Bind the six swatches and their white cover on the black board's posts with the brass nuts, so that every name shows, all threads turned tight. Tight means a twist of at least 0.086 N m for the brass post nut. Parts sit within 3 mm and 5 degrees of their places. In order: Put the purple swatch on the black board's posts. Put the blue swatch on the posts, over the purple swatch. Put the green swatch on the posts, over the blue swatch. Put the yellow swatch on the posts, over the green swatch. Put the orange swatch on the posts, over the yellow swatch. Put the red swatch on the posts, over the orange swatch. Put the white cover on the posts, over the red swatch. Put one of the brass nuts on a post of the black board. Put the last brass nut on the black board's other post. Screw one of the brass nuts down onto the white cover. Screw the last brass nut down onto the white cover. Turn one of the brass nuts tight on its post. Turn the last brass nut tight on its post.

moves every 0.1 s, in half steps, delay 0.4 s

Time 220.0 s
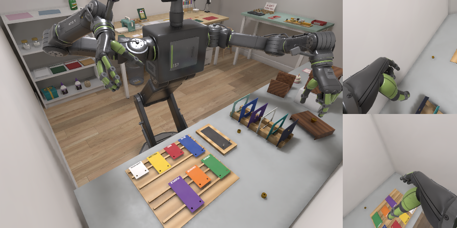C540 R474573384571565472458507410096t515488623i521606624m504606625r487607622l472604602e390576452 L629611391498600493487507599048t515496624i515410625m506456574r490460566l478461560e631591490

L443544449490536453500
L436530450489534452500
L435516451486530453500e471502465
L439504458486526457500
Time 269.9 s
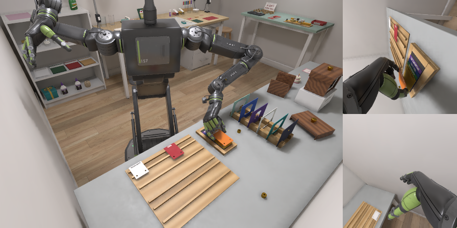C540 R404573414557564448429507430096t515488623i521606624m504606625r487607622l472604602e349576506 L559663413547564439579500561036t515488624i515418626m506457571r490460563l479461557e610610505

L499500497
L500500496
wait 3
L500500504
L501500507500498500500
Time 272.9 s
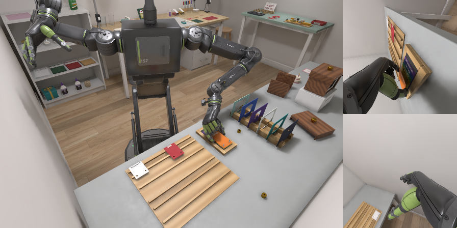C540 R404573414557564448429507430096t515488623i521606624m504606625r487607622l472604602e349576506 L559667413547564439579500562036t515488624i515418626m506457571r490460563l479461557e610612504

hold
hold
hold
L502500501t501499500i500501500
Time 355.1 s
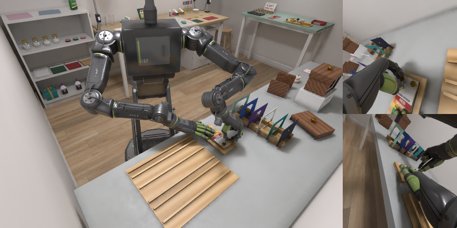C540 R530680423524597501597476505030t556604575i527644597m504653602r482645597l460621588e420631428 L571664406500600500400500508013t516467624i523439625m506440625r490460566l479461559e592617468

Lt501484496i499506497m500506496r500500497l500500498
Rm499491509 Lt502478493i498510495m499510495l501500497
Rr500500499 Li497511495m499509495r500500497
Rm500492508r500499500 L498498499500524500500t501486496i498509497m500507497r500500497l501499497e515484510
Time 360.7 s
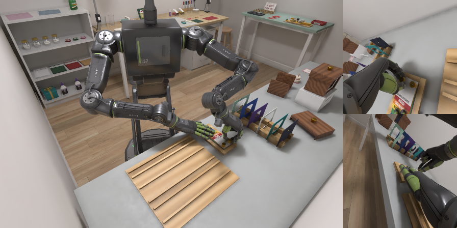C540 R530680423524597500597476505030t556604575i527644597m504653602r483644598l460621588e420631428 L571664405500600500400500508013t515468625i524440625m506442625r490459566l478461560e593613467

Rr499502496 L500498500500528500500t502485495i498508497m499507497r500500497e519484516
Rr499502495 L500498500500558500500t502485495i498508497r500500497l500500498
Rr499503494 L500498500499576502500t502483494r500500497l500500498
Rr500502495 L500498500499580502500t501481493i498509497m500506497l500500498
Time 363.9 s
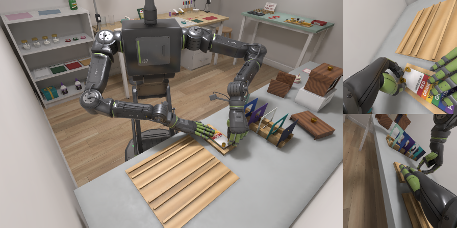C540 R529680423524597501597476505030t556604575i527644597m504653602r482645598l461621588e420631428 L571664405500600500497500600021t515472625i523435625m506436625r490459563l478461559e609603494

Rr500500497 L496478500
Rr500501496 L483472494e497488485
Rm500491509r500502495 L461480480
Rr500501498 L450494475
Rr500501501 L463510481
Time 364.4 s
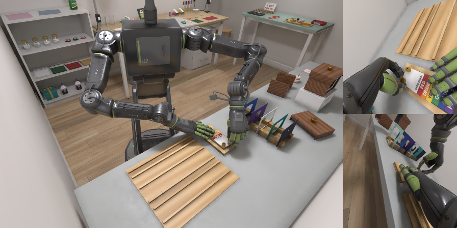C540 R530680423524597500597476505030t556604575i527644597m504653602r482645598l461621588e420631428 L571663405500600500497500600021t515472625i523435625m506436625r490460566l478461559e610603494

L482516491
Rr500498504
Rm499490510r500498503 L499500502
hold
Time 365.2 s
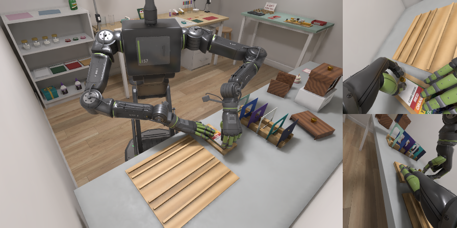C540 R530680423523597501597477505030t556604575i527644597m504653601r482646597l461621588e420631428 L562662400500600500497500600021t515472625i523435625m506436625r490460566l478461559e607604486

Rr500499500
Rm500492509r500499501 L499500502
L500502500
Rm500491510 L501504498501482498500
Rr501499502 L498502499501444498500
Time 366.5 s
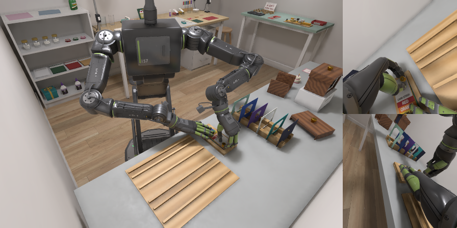C540 R530679423524597501597476505029t556604575i527644597m504652604r483644599l461620588e420631428 L563663400499600500432500573021t515472625i523435625m506436625r490460566l478461559e599609474

Rm500494505r500499502 L499496502501488498500
Rm499495504r499499502
hold
Rm500497503
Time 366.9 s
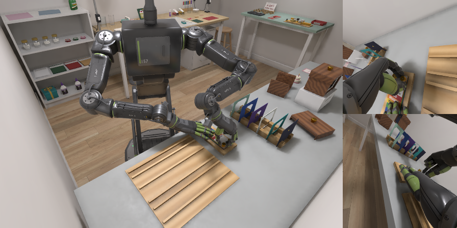C540 R529680423524597501597476505030t556604575i527644597m504653602r483644597l461620589e420631428 L562664400499600500402499519021t515472625i523435626m506436625r490460566l478461559e588611461

Rm500493508
Rm500493509
Rm500492509r500498503
Rm500492509 L500498500t500494500i500505500m500504501
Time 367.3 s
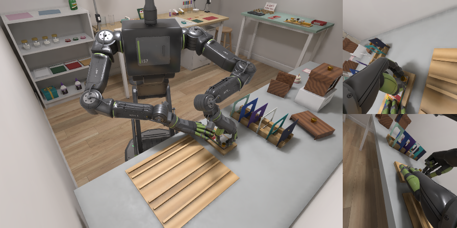C540 R529680423523597501597477505030t556604575i527644597m504654599r482646596l461620588e421631428 L563663400500600500400500508021t515472625i523435626m506436625r490460566l478461559e587611460

Rm500494507r500498503 L502502496e501490498
Rr500497503 L502502496t500494500i500506500m500505500e498488495
Rm500493508r500496504 L499500497i500506500m500506500
Rm500492509 Lt500500499i500506500m500506500
Rm500491509r500498502 Lt501495499i500502499m500501499
Rr500498502 Lt502486496i499505498m500504497r500500498l501500499
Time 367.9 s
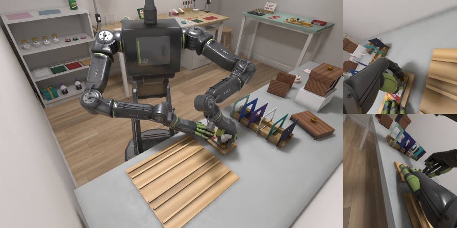C540 R529680423523597500597477505030t556604575i527644597m504654600r482646597l461620588e421631428 L563664400500600500400500508013t515467625i523440626m506439626r490460566l478461559e587610459

Rm500492509 Lt503477492i498508496m499507495r500500497l501500497
Rm500491509 Lt503475490i498511495m499510495r500500497
Rm500492509 Lr500500497l501500497
L502498501500516500500t503477491r500500497e509488505
L502498501500550500500r500500497l500500498
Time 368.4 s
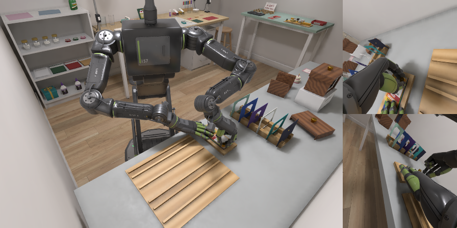C540 R530680423524597500597476505030t556604575i527644597m504653601r482645597l461621588e421631428 L563664399500600500400500508009t515466625i524443626m506442625r490460566l479461559e587609459

Rm500491509 L503498499499578502500r500500497l500500498
L503498499499590502500
Rm500491509r500498503 L503498499499590502500r500499497l500499498
L501498498500592500500
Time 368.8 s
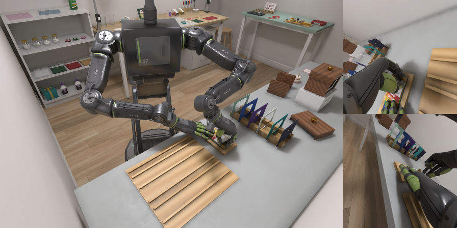C540 R529680423524597501597476505030t556604575i527644597m504654601r482645597l460621588e420631428 L563664399500600500401500512006t515464624i524444625m505443625r490460562l479461556e587608459

L502498496500592500500
L500498496499590502500t501477491r500499499l500499499e537480559
Rr500497503 L500498496498590504500
L499500497499590502500
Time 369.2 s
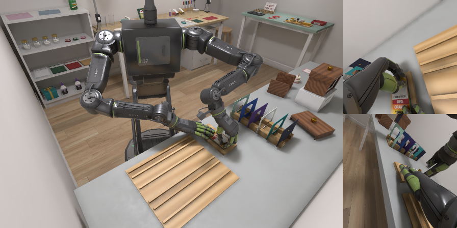C540 R529680423524597501597476504030t556604575i527644597m504653602r482645597l460621588e421631428 L563664400499600501425499566006t515465624i524444625m505443624r490460558l479460553e598605470

Rr501497502 L497498496497574501500m500507497r499499499l500499499
Rr501499501 L497498496497542501500
hold
hold
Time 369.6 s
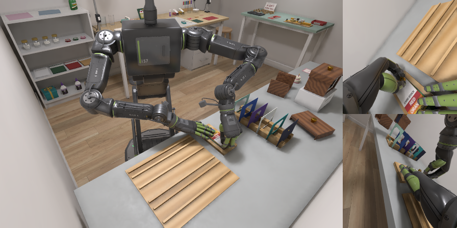C540 R529680423524597500597476504030t556604575i527644597m504653602r482645598l460621588e420631428 L563664399500600501482499598006t516465625i524444625m505444624r490459557l478459552e605601482

Lt499479492i498509497m500505497r500499500
L497496496t499491498i499504499m500502499
Rm501492509 L496494498t500501500i500499500m500499500r500501500
L496494503499494502500t500502500i500497500m500497500r500501500
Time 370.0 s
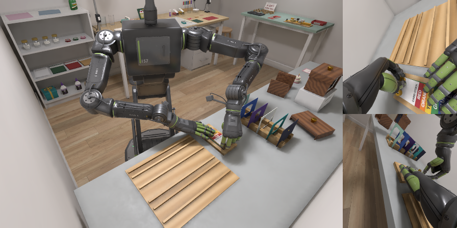C540 R530680423524597500597476504030t556604575i527644597m504653602r482645598l460621588e420631428 L563664399500600501516499599006t517465625i524444625m505445624r490458556l478458551e607600486

L496496504500464500500t500504499i500495500m500495500
Rm500493507 L497498505498430499500t499504499i500494500m500493500r500500503l500502503
Rr499498501 L498496504498414499500i500495500m501493501r500501504l500501503
Rm499493507 L497496501499410497500t499501500r500501507l500501503
Rm499491509 L497498501501410498500t499500500m501499500l501502504
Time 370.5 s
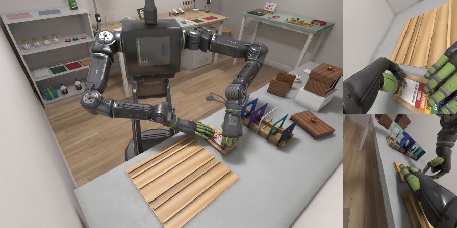C540 R529680423524597501597476504030t556604575i527644597m505654602r483645597l460621588e420631428 L563664399500600501512500599012t517468625i524442625m505442624r490458556l478458551e607600486

Rr499499501 L497498501501408498500i499499500r500500504e457514434
Rr499500501 L498496504501410498500r500500502l501501503
L498496504499410497500r500500502
Rr500499502l500499500 L498498504501410498500l500500502e445520441
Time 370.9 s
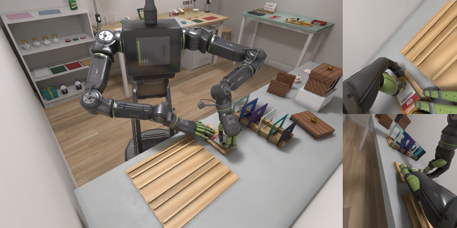C540 R529680423524597501597476504030t556604575i527644597m505654601r482645597l460621588e420631428 L563663400500600500452500587022t516472624i524436625m506435625r490460562l478459554e604604479

L496498503503416499500r500500501e447498442
Rl500502497 L496498503501446498500
Rl499504495
hold
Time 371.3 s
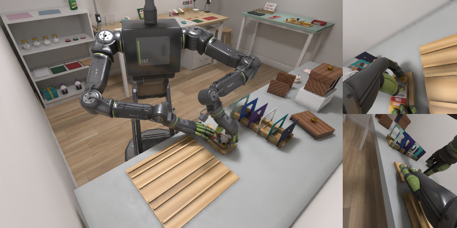C540 R529680423524597501597476505030t556604575i527644597m504654602r482645597l460621588e420631428 L563663400499600499408500539022t516472624i523435625m507435625r490460565l479461558e594608467

Rr501498502
Rm500491509
hold
hold
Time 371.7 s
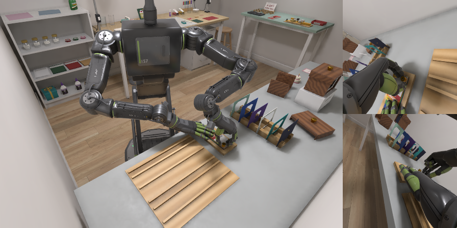C540 R529680423524597501597476505030t556604575i527644597m504654602r482645597l461620589e420631428 L563663400500600499400500507022t515472624i523435625m507435625r490460566l478461559e587608459

L499500497t500495500i500504500m500504500e496490494
L500502496e496488494
Li500504500
Lt499496500i500504500m500504500
Lt499496500i500504500m500504501
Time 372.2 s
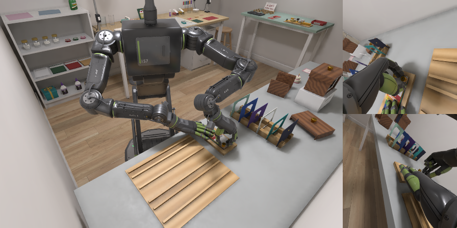C540 R529680423524597501597476505030t556604575i527644597m505653602r482645598l460620589e420631428 L563664400500600500400500508021t515472624i523435625m507435625r490460566l478461559e587608459

Lt500501500i500504500
Lt500498500i500501500m500501500
L497498501t501489497i499503499m499504498r500500499
Lt502480493i499507497m499507496r500500497l501499498
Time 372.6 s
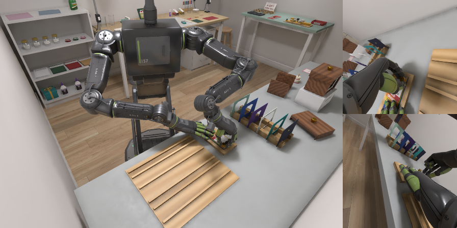C540 R529680423524597501597476505030t556604575i527644597m505653602r482645598l460620589e420631428 L563664400500600500400500508012t515467625i524441625m507440625r490460566l478461559e587606458

Rr500499501 L497498501500504500500t502476491i498510496m499510495
L500498500500532500500t502479492m500510495r500500497l501499497e520482514
Rm499491509 L503498499500562500500t501479492i498512496m500511495r500500497
L503498499500576500500m500510495l500500498
L501498498500580500500r500500497l500500498
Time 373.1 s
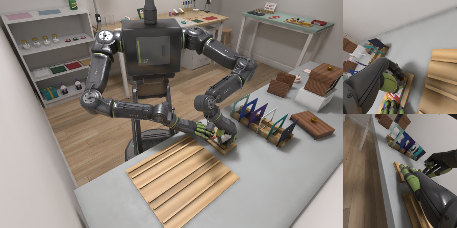C540 R529680423524597501597476504030t556604575i527644597m505653602r482645598l460620589e420631428 L562664400500600500400500508007t516464624i524442625m506442625r490460564l479461558e587606458

L499500497499580502500t499478491l500500498
L499500497499582502500
Rm500491509 L499498497499582502500t498478491m500508496r500499497l500499498
L497500496499582502500
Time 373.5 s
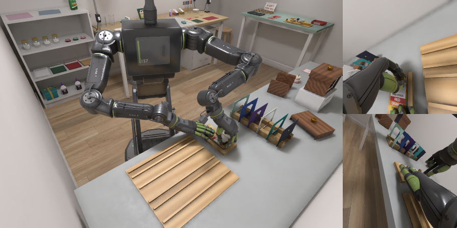C540 R529680423524597501597476504030t556604575i527644597m504653602r482645597l460620589e420631428 L563664400500600500413500550007t517465624i524442625m506443625r490460561l479460555e593603464

L496500496497580501500
L496498496497576501500t495478491m500507497r500499499l500499499e519484537
Rm501491509 L496498496497550501500
hold
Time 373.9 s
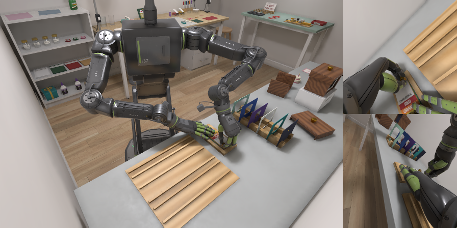C540 R530680423524597501597476504030t556604575i527644597m504653602r482645597l460620588e420631428 L563664400500600501455499590007t519465624i524442625m506444624r490459558l478459553e602601476

Lt493477491m500504498r499499499
Rr501499501
Lt496483494i498509497m500503499
Lt501494498i499503499m500501500r501500500
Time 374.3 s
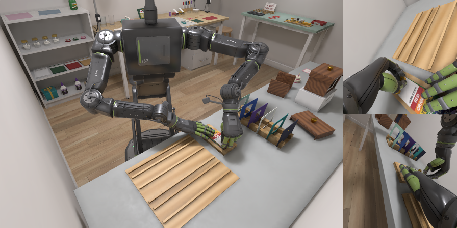C540 R530680423524597500597476504030t556604575i527644597m504653602r482645597l460620588e420631428 L563664400500600500497500600006t520465624i525442626m505446624r490458556l478458551e606598484

Rr501499502 L494496495t504501500i500499500m500499500
Rm500492509 L495494497t503503500i500496500m500496500
Lt503503500i500494500m500494500
Rr500500501 L496496500500500500500t500503499i500493500m501491501r500502504l501502503
Rm500492508 Lt498503499i499496500r499501503l500501503
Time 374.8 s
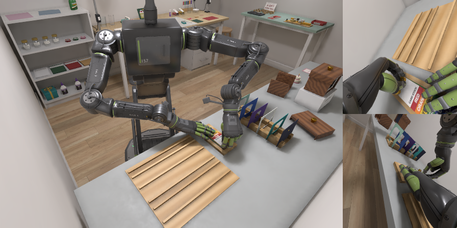C540 R530680423524597501597476504030t556604575i527644597m505653602r482645597l460620588e420631428 L563664399500600500497500600008t516467625i525442625m505446624r490458556l478458551e606598484

Rm499493508 Lt497501500r499501507l500502505
Rm499492508r500499502
Rm499493508r500499500 Lt498499500r500500503l500500503
Rm499492508r500499501 L498498504t499499500r500500502l501500502
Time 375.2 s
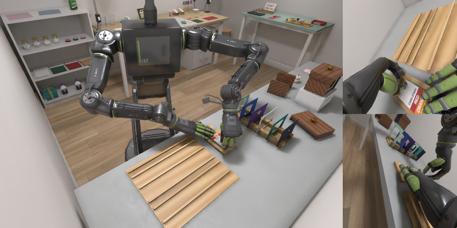C540 R529680423524597501597476504030t556604575i527644597m505654602r483645597l460620588e420631428 L562664399500600500497500600018t519471625i524437625m505439624r491458557l478459552e606598484

Rm499493507r500500499 L499496506500494500500r500500502
Rm499492508r500499501 L499496506500460500500l501500501
Rm500491508 L498498504501422498500r500500502l500500501
Rm500491509 L496498503501404498500e466514438
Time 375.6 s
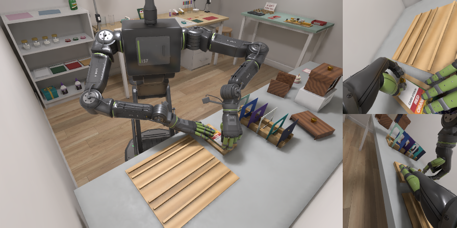C540 R529680423524597501597476504030t556604575i527644597m505654602r483645598l460621588e420631428 L563664399500600500497500600022t516472624i524435625m506436625r490459563l478460557e606598484

Rm500491509 L497498501499400497500
Rm500490510r500498502 L499496502499400497500
L498496504501400498500e444518429
L496496503501400498500
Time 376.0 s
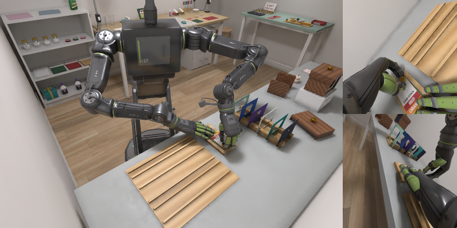C540 R529680423524597501597476504030t556604575i527644597m504654601r482645597l460621588e420631428 L563664400500600501461499592021t515471624i524435625m506436625r490459566l479460559e605600480

Rr500498502 L496498503501406498500e443508440
Rm500490510r500498502 L496498504501440498500
Rr500498503
L499498502
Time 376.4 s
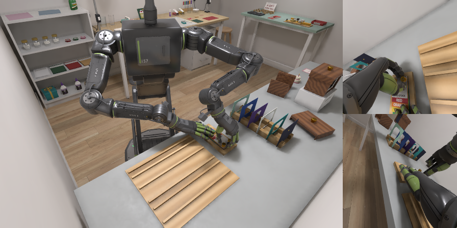C540 R530680423524597501597476505030t556604575i527644597m504653602r482645597l460621588e420631428 L563663400499600500409499542021t515471624i524435625m506436625r490459566l478460559e595603466

Rm500490511
hold
Rm500490510r500499501
Rm500491509
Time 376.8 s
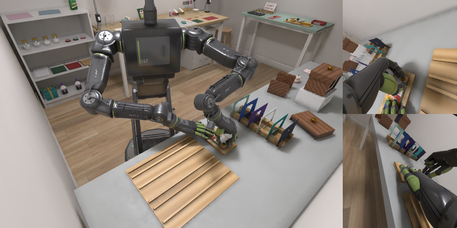C540 R530680423524597501597476505030t556604575i527644597m504653602r482645597l460621588e421631428 L563663400500600500400500507021t515471624i524435625m506436625r490459566l478460559e587604458

L499498502
Rr501499501 Lt500495500i500505500m500504500
L501500498
L500504496t500495500i500505500m500504500
Rl500499500 Lt500495500i500505500m500504500
Rr500499501 L500500500t500501500i500505500m500504501
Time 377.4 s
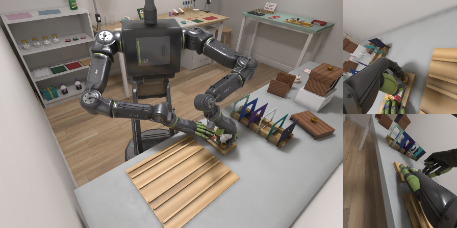C540 R530680423524597501597476505030t556604575i527644597m504653602r482645598l460621588e420631428 L563663400500600500400500508021t515471624i524435625m506436625r490459566l478460559e587605458

Rl500503497 Lt500501500i500501500m500504501
Lt500493498i499503499m500501499r500500499
Lt501483495i499506498m500504497r500500497l501500498
Rl500500499 Lt502477492i498510496m500507495
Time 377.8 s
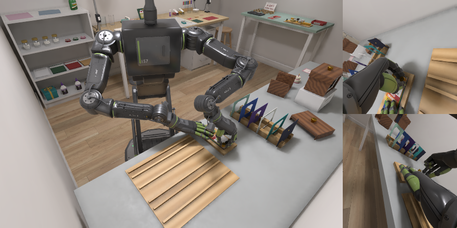C540 R529680423524597501597476504030t556604575i527644597m505653602r483645598l460620589e420631428 L563664400500600500400500508011t515466625i524440626m506440625r490459566l478460559e587605458

Rl500500499 Lr500500497l501500497
Rm499491509l500499500 L500498500500504500500t502478492i498511496m499508496r500500497
Rl499502497 L500498500500532500500r500500497l500500498
Rl499503496 L502498501500562500500i498510496r500500497l500500498
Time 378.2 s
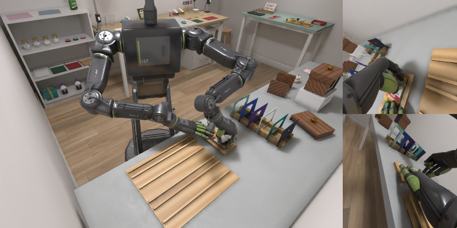C540 R529680423524597501597476504030t556604575i527644597m504653602r483645598l461622586e420631428 L563664400500600500400500508009t515466625i524442626m506442625r490459565l479460559e587605458

Rm500491509 L503498499500576500500t502477491i497511496m500509496r500500497l500499498e544480542
L501498498499580502500m500507496l500499498
L501498498499580502500t498476490i498513495m500506497r500499497l500499498
L500498496499582502500t495477491m500504498l500499498
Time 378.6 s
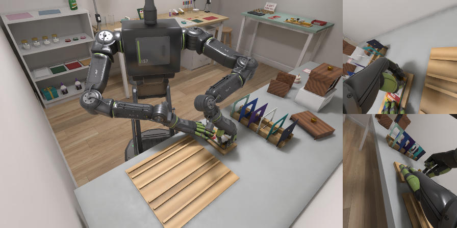C540 R529680423524597501597476505030t556604575i527644597m504653602r482645597l461619589e420631428 L563664400500600500402500517007t515465624i524443625m506443624r490460562l479460555e588605459

L498498495499582502500e537484555
Rm500491508 L498498495497580501500t492477491m501502499r500499499l500499499
L496496494497582501500
Rm501491508 L496496494499578502500
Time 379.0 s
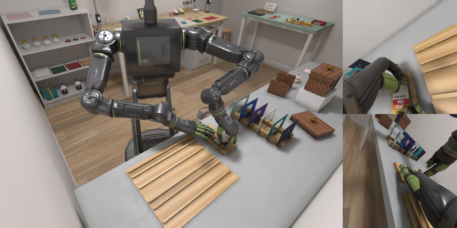C540 R530680423524597501597476504030t556604575i527644597m504653602r482645597l461620588e421631428 L563664400500600501426499567006t522464624i524441626m505446623r490459558l478459553e598601470

Rm501490510 L494496495497548501500t490477491i496513495m501499501r499499499
L494496495497520501500
hold
Rr500500501 Lt489477490m501497501
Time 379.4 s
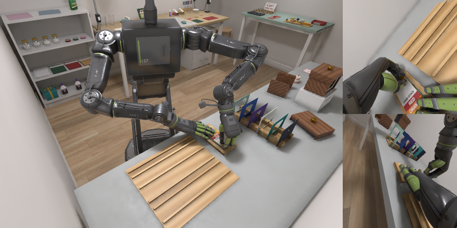C540 R530680423524597501597476504030t556604575i527644597m504653602r482645598l461620588e420631428 L563664400500600501476499597004t522464624i525442626m505449622r490458557l478458551e605599481

Lt496483494i498511496m500498501
L493494496t497494498i499504499m500499500
Rr501500500 Lt500501500i500499500
Rr500499501 Lt500503500i500497500m500497500
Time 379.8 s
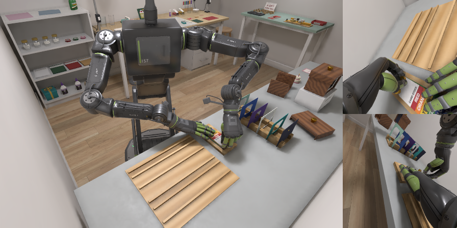C540 R530680423524597500597476504029t556604575i527644597m504653602r482645598l461621588e420631428 L564664400500600500497500600004t521465625i524442626m506449622r490457556l478458551e606598484

Rr500499500 Lt500504500i500495500m500494501
Rm500490511r500499501 Lt496505499i500494500m501488502r500500503l501502503
Rr500500499 L496496500t494504499m501486503r500501504l500501503
Rm500491510 Lt495502500m501491502r500502507l501502505
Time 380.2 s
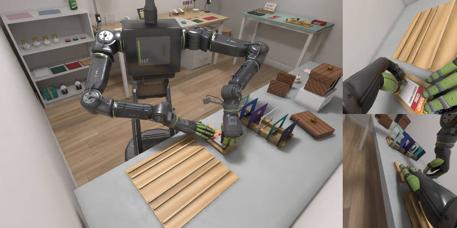C540 R530680423524597501597476504030t556604575i527644597m504653602r483645597l461621588e420631428 L564664399500600500497500600006t522466625i524441626m505449622r490457556l478458551e606598484

Rm500491509 Lt497500500m500498501r500500504l500501503
Rm500490510r499501498 L499496502t499499500r500499503
L501484503t499499500i500501500r500500502l500500502
Rm500492508r499501497 L507472508r500500502e507482513
